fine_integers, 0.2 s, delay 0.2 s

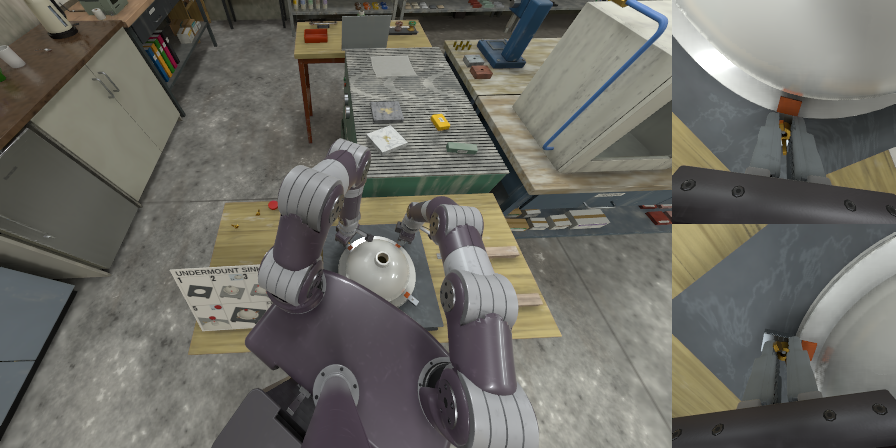R 495 40 78, 0 0 -100, -96 -27 0, 13. L 352 227 77, 0 -1 -100, -100 7 0, 13. Base. Head 34 60. Camera 0 38 941, 41 28 -87, 56 -83 0
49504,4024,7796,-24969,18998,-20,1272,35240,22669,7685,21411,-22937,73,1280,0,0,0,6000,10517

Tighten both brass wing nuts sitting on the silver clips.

49330,4017,7890,-13900,28171,-41,0,35379,22886,7691,8734,-30271,25,0,14,-4,-3,5985,10515
